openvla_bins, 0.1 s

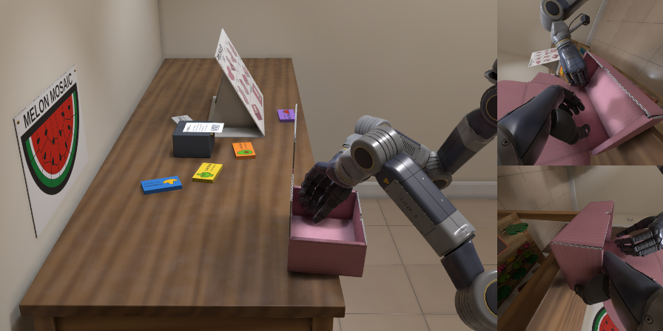R 145 94 1338, -74 56 37, -9 46 -88, 4, tips 12 38 123, 20 58 124, 4 57 125, -12 57 122, -27 57 109. L 141 94 1151, -49 77 40, -10 41 -91, 29, tips 15 -25 124, 21 -69 125, 5 -69 125, -13 -70 121, -27 -71 109. Base. Camera 1464, -1 -91 -42

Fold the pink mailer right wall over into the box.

128 128 128 128 128 128 0 128 128 128 128 128 128 128 128 128 128 128 128 128 128 128 125 131 121 129 123 141 77 128 128 128 128 128 128 128 128 128 128 128 128 128 128 128 128 128 128
